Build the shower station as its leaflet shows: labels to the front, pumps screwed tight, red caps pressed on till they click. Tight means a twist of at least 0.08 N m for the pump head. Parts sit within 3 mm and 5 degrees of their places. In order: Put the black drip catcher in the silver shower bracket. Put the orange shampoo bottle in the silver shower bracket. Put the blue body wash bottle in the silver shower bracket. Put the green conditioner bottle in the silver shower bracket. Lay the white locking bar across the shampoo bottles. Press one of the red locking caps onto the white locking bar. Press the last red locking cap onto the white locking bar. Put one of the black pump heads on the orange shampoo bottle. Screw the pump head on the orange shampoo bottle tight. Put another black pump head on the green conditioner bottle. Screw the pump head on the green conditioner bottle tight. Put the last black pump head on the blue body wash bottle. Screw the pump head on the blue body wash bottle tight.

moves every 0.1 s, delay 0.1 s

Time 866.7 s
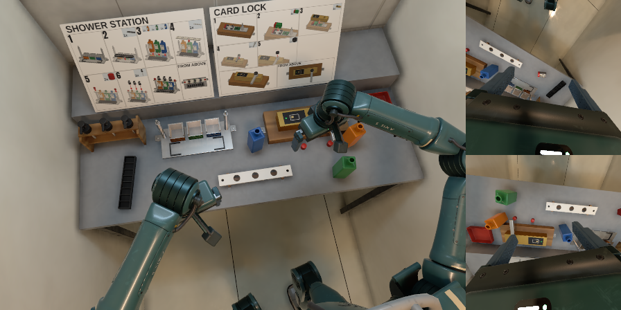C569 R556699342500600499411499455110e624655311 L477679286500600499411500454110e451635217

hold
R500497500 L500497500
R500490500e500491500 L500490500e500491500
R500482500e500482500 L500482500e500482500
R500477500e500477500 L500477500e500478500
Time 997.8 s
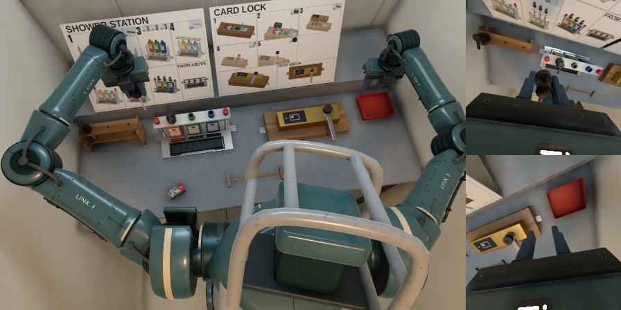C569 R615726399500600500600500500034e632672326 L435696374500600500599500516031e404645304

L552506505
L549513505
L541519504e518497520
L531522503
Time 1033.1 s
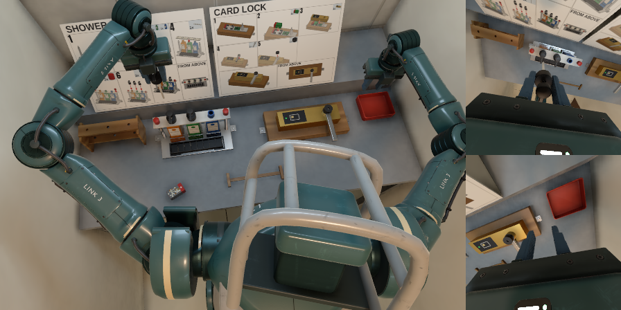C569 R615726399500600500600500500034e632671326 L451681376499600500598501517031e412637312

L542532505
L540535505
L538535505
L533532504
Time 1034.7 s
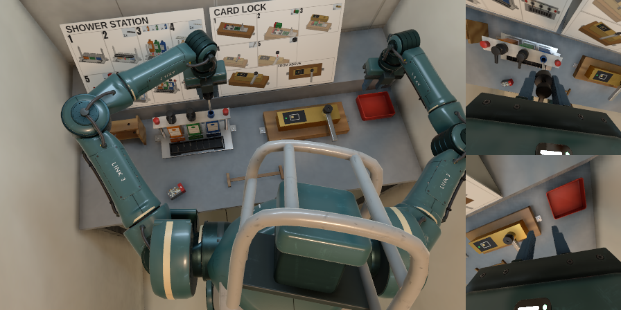C569 R615726399500600500600500500034e632671326 L481707380500600500598500517031e428642328

L500514500
L500519500499500499500
L500524500
L500527501
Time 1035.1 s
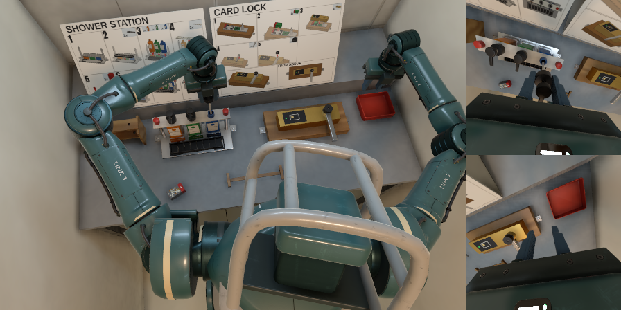C569 R615726399500600500600500500034e632671326 L481713380501600499598500518031e428645329

L500527500
L500524500
L500517500
L500510500
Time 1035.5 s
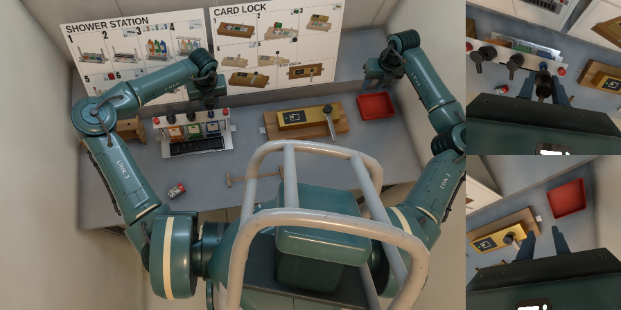C569 R615726399500600500600500500034e632671326 L481725380500600499598500518031e428650330

L500504500
hold
hold
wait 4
L500506501
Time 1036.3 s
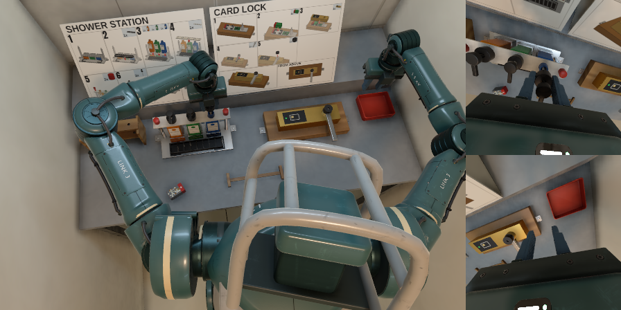C569 R615726399500600500600500500034e632671326 L481726380501600500598500518031e428651331

L501513501501500501500
L501515501
L500513501
L499511500
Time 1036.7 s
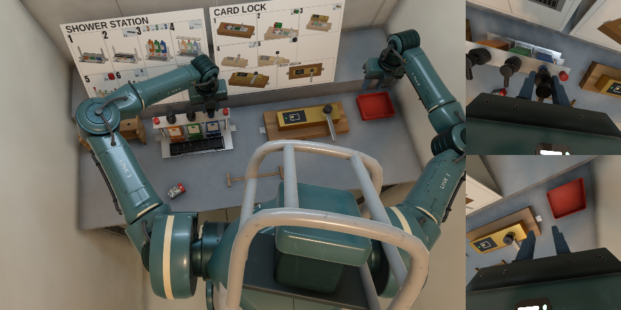C569 R615726399500600500600500500034e632671326 L481730380500600500598500518031e429653332

L500509500
L500507500
L500506500
L500505500
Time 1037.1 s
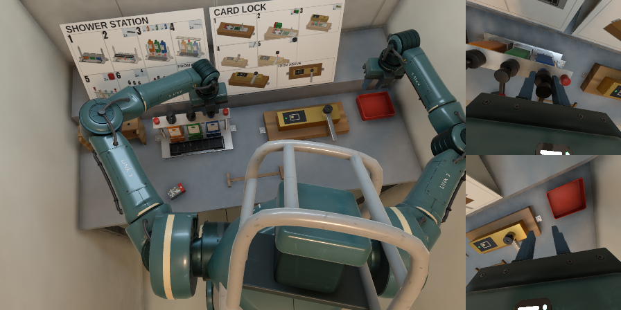C569 R615726399500600500600500500034e632671326 L481735380500600500598500518031e429655332

L500504500
L500503500
L500501500
hold
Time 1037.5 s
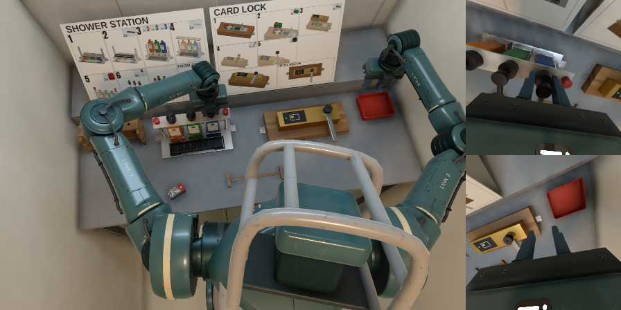C569 R615726399500600500600500500034e632671326 L481737380500600500598500518031e429656332

hold
L500502500e501497500
L500504500500504500500
L500503500500522500500
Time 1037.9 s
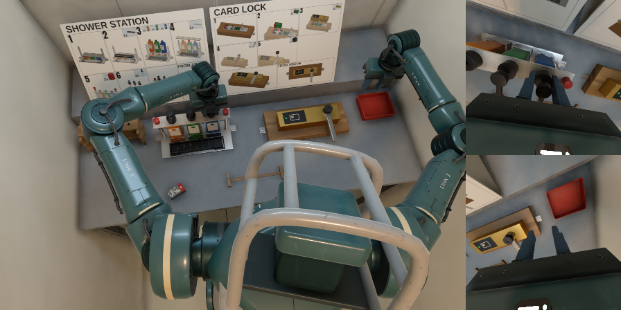C569 R615726399500600500600500500034e632671326 L481737380500600500599500517031e429655333

L500501500500542500500
L500501500500551500500
L500501500500553500500
L500501500500553500500e500501500
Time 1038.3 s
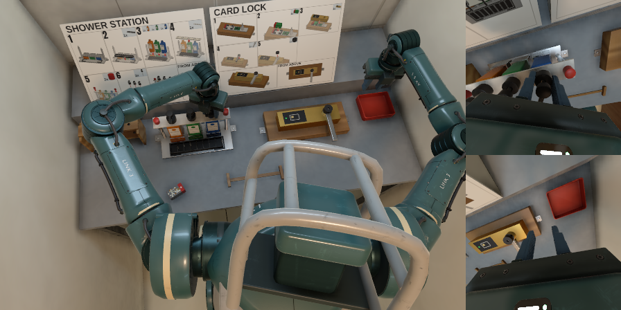C569 R615726399500600500600500500034e632671326 L481737380500600500591500458031e429657333

L500501500501553500500
L500501500501553500500
L500501500500553500500
L500501501500553501500
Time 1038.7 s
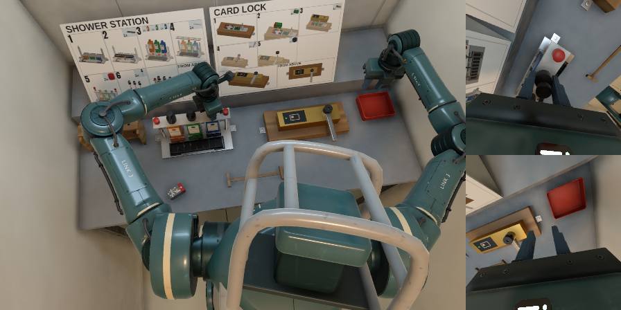C569 R615726399500600500600500500034e632672326 L481737380500600500533500406031e428658332

L501501500501553501500
L500501500501553500500e500499500
L500501500501554500500
L500500501501554500500
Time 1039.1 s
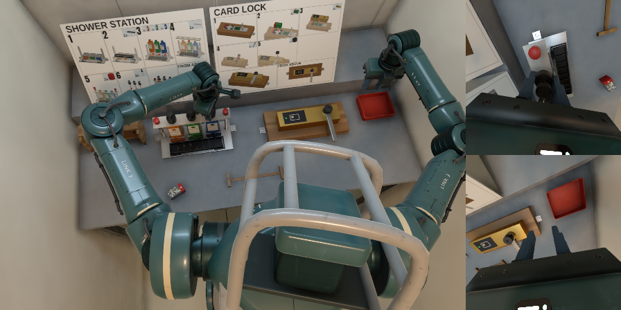C569 R615726399500600501600500500034e632671326 L481738380500600500456500410031e428659332

L501500501501553500500
L500500501501553500500
L500500501501553500500
L501500501501553500500e500500500
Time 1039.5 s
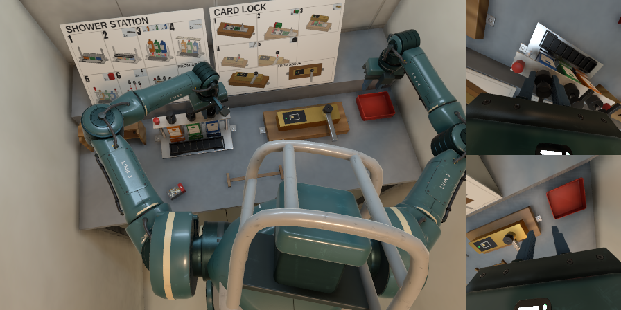C569 R615726399500600500600500500034e632671326 L481738380500600499405500469031e428661332

L501500500501553500500
L500500500501553500500
L500500500501549500500
L500500500501531500500
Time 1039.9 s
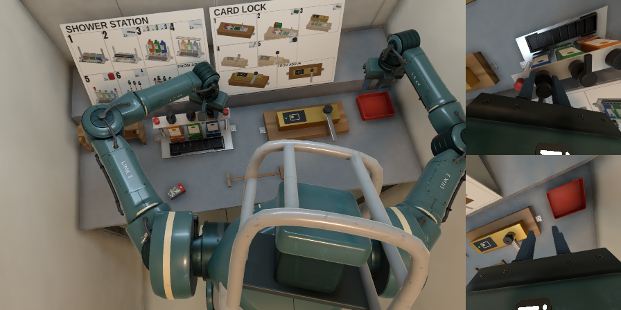C569 R615726399500600500600500500034e632671326 L481738380499600500411500546031e428661332

L500500500500512500513
L500500501500502499500
hold
L500500500
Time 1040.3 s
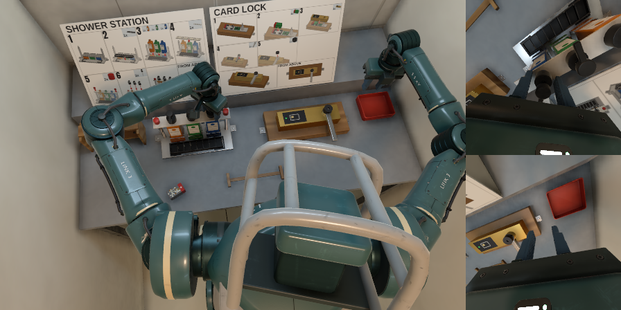C569 R615726399500600500600500500034e632671326 L481738380500600500421500562044e427662332

hold
hold
hold
L500486499
L500472499
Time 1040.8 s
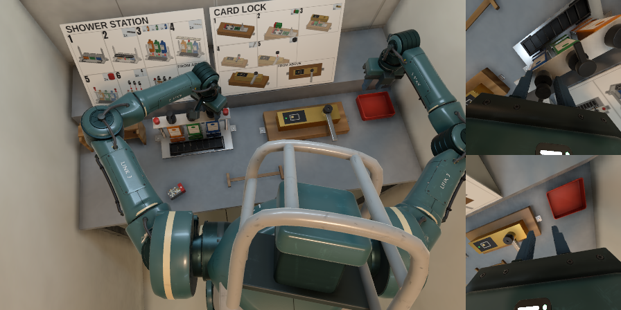C569 R615726399500600500600500500034e632671326 L481737380500600500421500561044e427662332

L500467500500496500500e497482496
L500471500500490500500e499483497
L500483500500474500500e501489499
L500494500499458500500
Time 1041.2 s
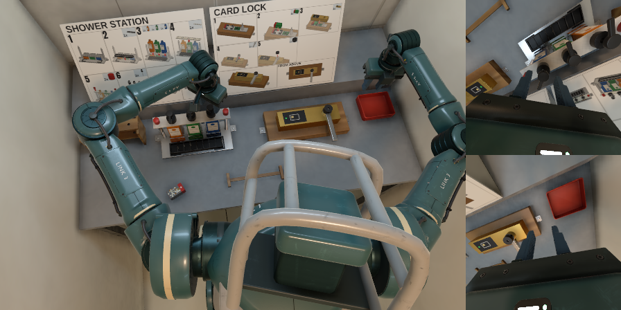C569 R615726399500600500600500500034e632671326 L481724380500600501414500551044e426655331

L500500499499451500500
L500501500499450500500
L501500500500450499500
L500500500500450499500e502493500
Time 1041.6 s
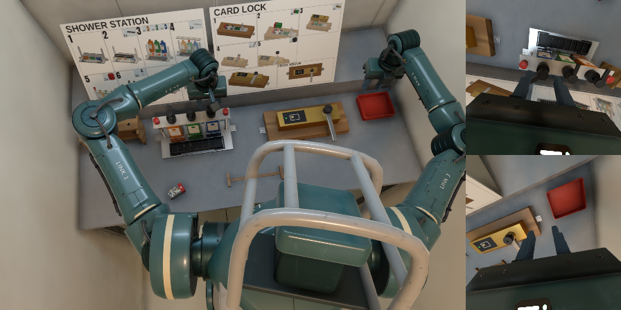C569 R615726399500600500600500500034e632671326 L481724380500600500402500482044e427654331

L499500500500450500500
L500500500500450500500
L501500500500450499500
L500500500499450499500
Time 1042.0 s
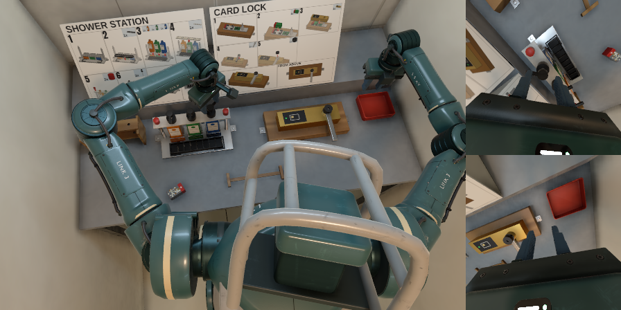C569 R615726399500600500600500500034e632671326 L481724380500600501441500420044e427652331

L500500500499450500500
L500500500500451500500
L500500500500450500500e502494500
L500500500500450499500
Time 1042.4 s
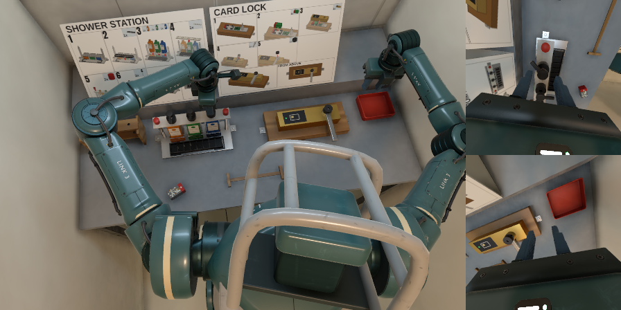C569 R615726399500600500600500500034e632671326 L481724380500600500511500401044e428651331

L500500500500450499500
L500501500500453500500
L500507500499467500500e503497501
L500514500500483500500
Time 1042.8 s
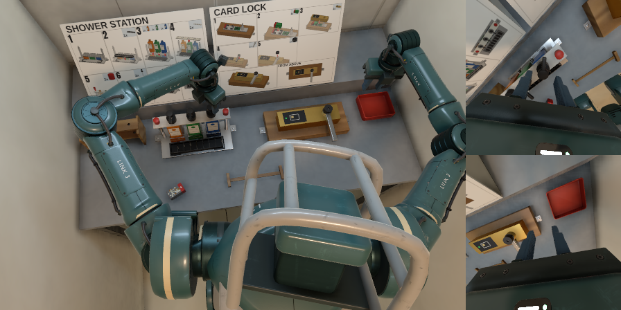C569 R615726399500600500600500500034e632671326 L481724380500600500573501431044e428649331

L500521500500493500500
L500527500
L500524501
L500518500
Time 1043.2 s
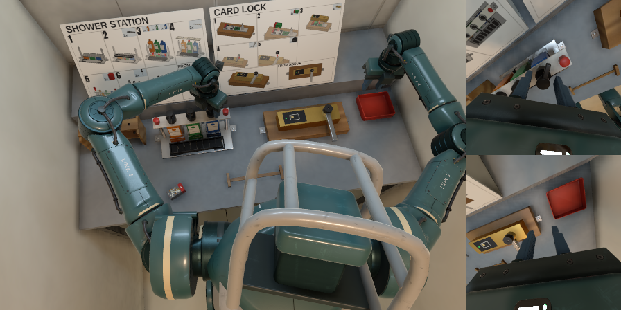C569 R615726399500600500600500500034e632671326 L481734380500600500579500439044e430652332

L500509500
hold
hold
L500500500500500500471
hold
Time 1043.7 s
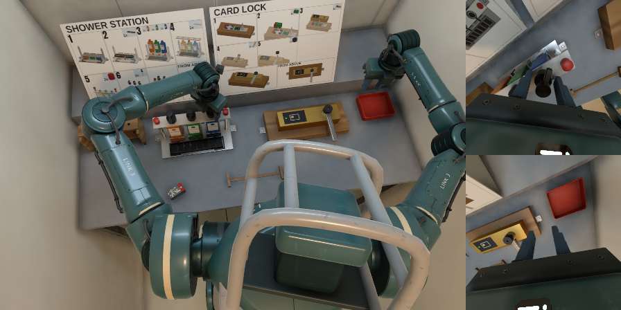C569 R615726399500600500600500500034e632671326 L481737380500600500579500439044e430654333

hold
hold
hold
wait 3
L500501500500508500500
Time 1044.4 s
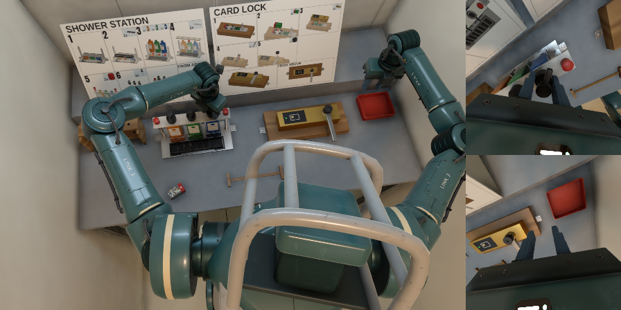C569 R615726399500600500600500500034e632671326 L481737380500600500579500439031e430654333

L500502500500518500500
L500502500500532500500
L500502500500543500500
L500502500501549500500e498502499
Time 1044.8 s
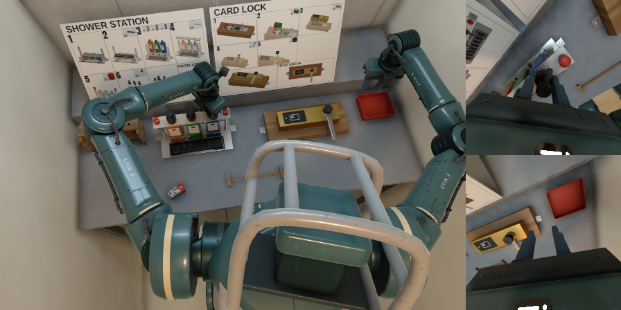C569 R615726399500600500600500500034e632671326 L481737380500600500560500420031e430655333

L500502500501551500500
L500501500501551500500
L500501500500550500500
L501501500500550500500
